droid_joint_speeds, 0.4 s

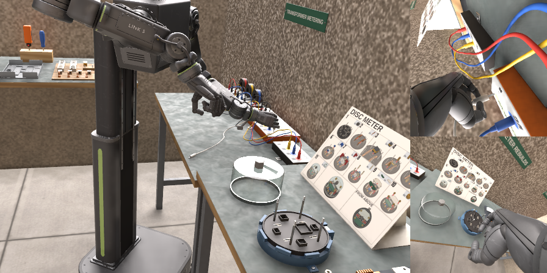R joints 21 112 -32 135 74 -37 39, 396 -342 352, 0 0 -100, 98 17 0, 12, tips 14 22 91, 14 57 92, 5 37 62, -8 34 55, -18 33 50. L joints -10 39 -21 92 -60 -38 33, 473 414 76, 47 79 -38, -87 48 -7, 1, tips 13 -28 90, 16 -46 91, 5 -38 53, -8 -36 47, -18 -35 43. Torso joints 865. Base. Camera 717 -1281 731, -30 87 -40, 93 36 8

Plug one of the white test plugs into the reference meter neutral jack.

[0.00, 0.00, 0.00, 0.00, 0.00, 0.00, 0.00, 0.85, 0.000, 0.000, 0.000, 0.000, 0.000, 0.000, 0.000, 0.000, 0.000, 0.000, 0.000, 0.000, 0.000, 0.000, 0.000, 0.00, -0.01, 0.00, -0.04, -0.04, 0.02, 0.04, 1.00, 0.000, 0.000, 0.000, 0.000, 0.000, 0.000, 0.000, 0.000, 0.000, 0.000, 0.000, 0.000, 0.000, 0.000, 0.000, 0.000, 0.000, 0.000, 0.000]
